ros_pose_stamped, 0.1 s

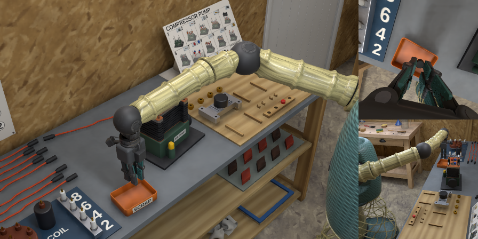R 756 327 106, 0 -1 -100, -17 -98 1, 18. Camera 92 1217 1197, 38 -69 -62, -88 -48 -1
pose: {position: {x: 0.7561, y: 0.3265, z: 0.1060}, orientation: {x: 0.996, y: -0.088, z: -0.002, w: 0.006}}
gripper: {position: 0.0179}

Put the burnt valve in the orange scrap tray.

pose: {position: {x: 0.7557, y: 0.3405, z: 0.0899}, orientation: {x: 0.996, y: -0.089, z: 0.002, w: 0.002}}
gripper: {position: 0.0004}
